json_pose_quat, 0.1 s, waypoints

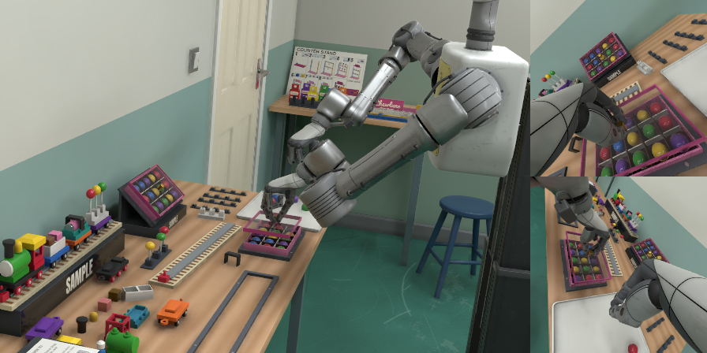R 464 -350 162, 0 0 -100, 78 63 0, 0, tips 17 41 134, 20 53 135, 7 47 74, -11 45 65. L 510 -145 78, 6 1 -100, -100 1 -6, 0, tips 18 -44 134, 26 -64 135, 6 -56 135, -11 -46 60. Base. Camera 324 1904 802, 11 -95 -28, -99 -13 8
{"right": {"position": [0.464, -0.350, 0.162], "rotation": [0.001, -0.430, -0.903, -0.001], "gripper": 0.000, "thumb": [0.017, 0.041, 0.134], "index": [0.020, 0.053, 0.135], "middle": [0.007, 0.047, 0.074], "ring": [-0.011, 0.045, 0.065]}, "left": {"position": [0.510, -0.145, 0.078], "rotation": [0.023, -0.703, 0.711, -0.019], "gripper": 0.000, "thumb": [0.018, -0.044, 0.134], "index": [0.026, -0.064, 0.135], "middle": [0.006, -0.056, 0.135], "ring": [-0.011, -0.046, 0.060]}, "base": [0.000, 0.000, 0.000]}

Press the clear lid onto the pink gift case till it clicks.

{"right": {"rotation": [0.000, -0.430, -0.903, -0.002], "thumb": [0.018, 0.045, 0.133], "index": [0.020, 0.056, 0.135], "middle": [0.007, 0.047, 0.075], "ring": [-0.011, 0.045, 0.066]}, "left": {"position": [0.510, -0.144, 0.072], "rotation": [0.022, -0.703, 0.711, -0.020], "thumb": [0.018, -0.062, 0.127], "index": [0.023, -0.050, 0.130], "middle": [0.006, -0.054, 0.134], "ring": [-0.011, -0.045, 0.061]}, "base": [0.000, 0.001, 0.001]}
